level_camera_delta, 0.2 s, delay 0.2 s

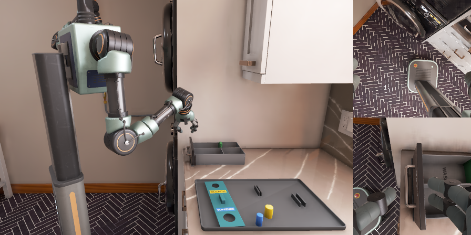R 47 359 1044, 10 82 57, 99 -14 3, 39, tips 0 -29 146, 12 27 146, -12 28 147. L -389 -39 1307, 31 94 12, 60 -9 -80, 126, tips 0 75 145, 12 -74 147, -12 -74 147. Base. Camera 536, 0 27 96, 100 1 0

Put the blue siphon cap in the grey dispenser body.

R508504493498502499500t500500500i500500500m500500500 L505500500500500500500 B500500500
